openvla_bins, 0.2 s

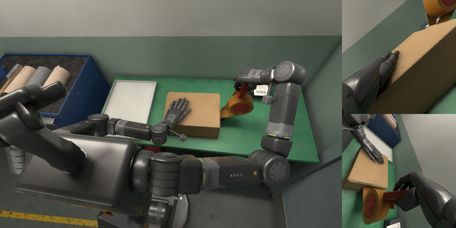R 300 -111 799, 11 28 95, -84 -48 23, 13, tips 9 25 124, 26 52 123, 4 55 124, -11 33 107, -15 28 79. L 55 27 1002, 31 16 94, -32 95 -6, 30, tips 56 -104 75, 26 -143 97, 4 -154 101, -18 -145 96, -40 -123 85. Base. Camera 945, -12 -53 -84

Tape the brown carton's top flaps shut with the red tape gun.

128 127 128 128 128 128 0 128 128 128 128 128 128 128 128 128 128 128 128 128 128 128 128 128 128 128 128 128 72 128 127 127 128 128 128 128 128 128 129 130 129 128 128 128 128 128 128
